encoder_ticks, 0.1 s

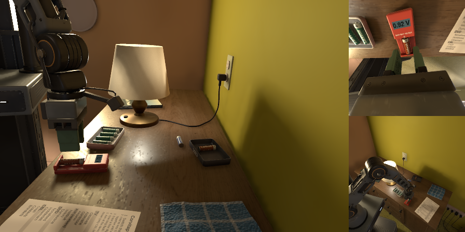R joints -46 41 109 0 29 -34, 359 308 68, 0 0 -100, 98 -18 0, 29. Torso joints 455. Camera 851 362 299, -88 33 -34, 33 94 5
1527,2515,3294,2050,2383,1660,29,455

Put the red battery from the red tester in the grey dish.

1528,2531,3292,2050,2369,1659,21,455
